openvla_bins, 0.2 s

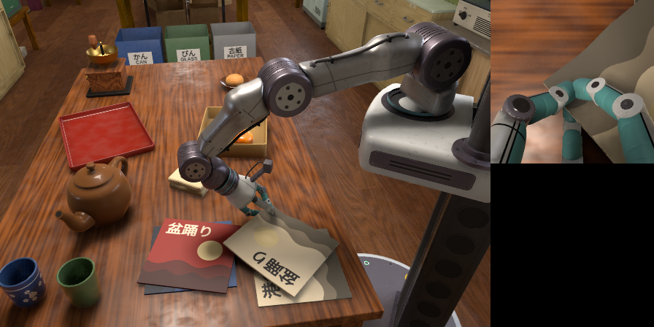R 55 105 878, 69 48 54, -20 85 -49, 1, tips 0 -3 122, 6 3 122, -11 6 125. Camera 636, -1 -80 -60

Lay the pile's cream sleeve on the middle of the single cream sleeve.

131 126 127 126 123 136 5 128 124 130 132 130 130 126 130 129
